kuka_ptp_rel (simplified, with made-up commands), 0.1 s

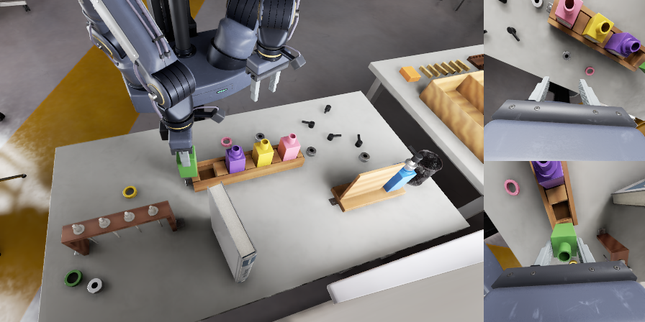R joints -24 31 -15 110 -18 45 -48, 424 -148 141, 0 -1 -100, 95 -31 0, 46. L joints -42 18 -22 122 -16 50 44, 340 121 191, 0 0 -100, 21 -98 0, 59. Torso joints 539. Base. Camera 826 -215 693, -48 28 -83, 44 90 5

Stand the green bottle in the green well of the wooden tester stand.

R: PTP_REL {A1 -0.69, A2 1.34, A3 0.75, A4 -1.24, A5 0.32, A6 0.43, A7 -0.98}
R: GRIP(39.9)
L: PTP_REL {A1 -0.04, A2 -0.10, A3 0.01, A4 -0.05, A5 0.00, A6 0.15, A7 0.01}
